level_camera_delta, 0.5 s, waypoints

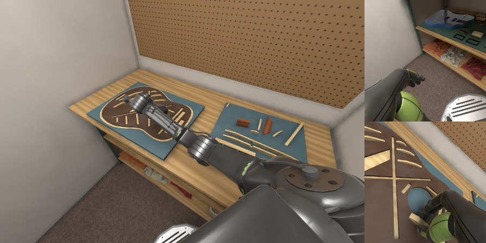R -130 525 522, -2 100 1, 45 0 89, 8, tips 15 34 125, 23 58 126, 6 56 126, -10 42 58, -22 41 52. L -254 661 -76, 37 92 11, 58 -14 -80, 96, tips 15 12 123, 21 -106 124, 4 -106 125, -13 -107 122, -28 -104 102. Base. Head -29 46. Camera 1434, 0 72 70, 100 0 0

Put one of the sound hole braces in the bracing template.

R501504499500500500492t500509498i500497498m500495497r500500500l501499501 L500500500t500500500 B500500500 E501500
